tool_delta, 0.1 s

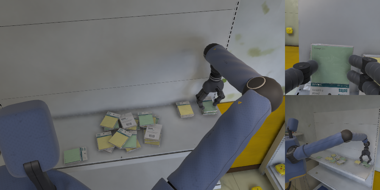R 367 996 1014, -1 100 -1, -99 -1 -16, 52, tips 0 -37 176, 15 38 178, -15 38 178. Base. Camera 1082, 0 67 74, 100 1 0

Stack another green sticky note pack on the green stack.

R477488517501499509485t500509498i500494499m500494499 B500500500
